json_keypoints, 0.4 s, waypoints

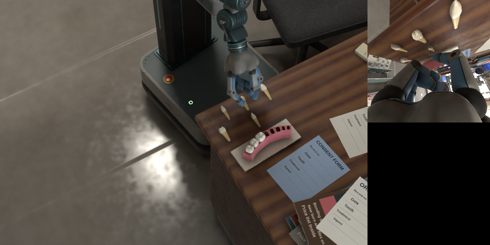R 448 -217 75, 60 -23 -76, 80 16 58, 0, tips 0 22 128, 26 0 158, 0 -18 96, -26 0 158. Base. Camera 1132 -944 1737, -39 27 -88, 62 78 -3
{"arm": {"points": [375.6, -188.5, 167.0, 439.9, -218.2, 69.6, 455.8, -215.1, 81.2], "thumb": [0.0, 21.8, 128.0], "index": [26.5, 0.0, 157.9], "middle": [0.0, -18.2, 95.6], "ring": [-26.0, 0.0, 157.7]}, "base": [0.0, 0.0, 0.000]}

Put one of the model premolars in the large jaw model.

{"arm": {"points": [347.0, -194.5, 157.0, 415.3, -208.5, 58.8, 430.5, -210.3, 71.6], "thumb": [0.0, 28.8, 120.8], "index": [26.2, 0.0, 158.4], "middle": [0.0, -22.8, 96.4], "ring": [-26.2, 0.0, 158.3]}}
